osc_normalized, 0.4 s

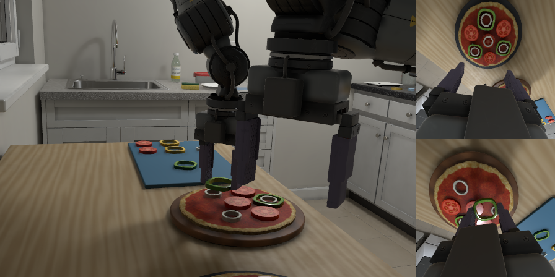R 303 -34 930, 0 -1 -100, 71 -70 0, 52. L 333 279 1034, 0 0 -100, 64 -77 0, 94. Base. Camera 543 667 1180, -28 -93 -23, -96 28 4

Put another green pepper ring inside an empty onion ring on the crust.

[0.007, 0.378, -0.052, -0.002, 0.003, -0.014, -0.07, 0.000, 0.000, 0.000, 0.000, 0.000, 0.000, -1.00, 0.000, 0.000, 0.000]
